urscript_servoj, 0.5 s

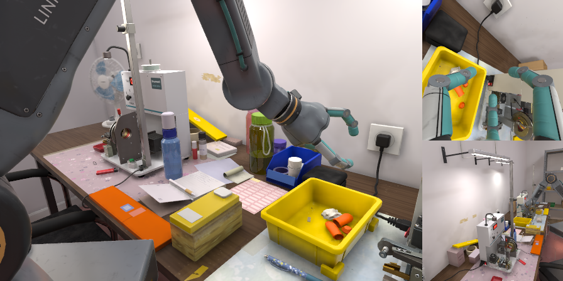R joints -45 31 120 61 -37 42, 555 348 197, 79 20 -58, 50 -77 40, 66, tips 0 -41 147, 35 20 147, -35 21 146. Torso joints 439. Camera 292 -183 406, -1 95 -32, 100 0 -5
servoj([-0.7837, 0.5448, 2.0879, 1.0687, -0.6425, 0.7245])
rq_move(137)
set_thumb([0.000, -0.041, 0.147])
set_index([0.035, 0.020, 0.147])
set_middle([-0.035, 0.021, 0.146])
set_torso([0.439])

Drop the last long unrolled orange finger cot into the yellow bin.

servoj([-0.8068, 0.4758, 2.1196, 1.1516, -0.6274, 0.6435])
set_index([0.036, 0.021, 0.147])
set_middle([-0.036, 0.021, 0.147])
